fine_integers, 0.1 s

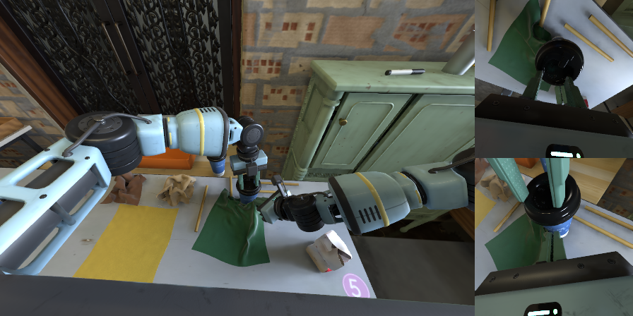R 462 -55 106, 52 50 -70, 70 -72 0, 2. L 495 -19 166, -15 -7 -99, 31 -95 2, 44. Base. Head 3 45. Camera 160 4 629, 71 4 -71, 5 -100 0
46236,-5529,10582,-24555,-10029,-10431,206,49533,-1870,16573,30498,4746,-2504,4408,0,0,0,536,7862

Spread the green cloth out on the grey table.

45503,-4477,10976,-25474,-8539,-10947,41,49420,-1431,15290,30713,4773,-2653,4377,-12,7,3,539,7863
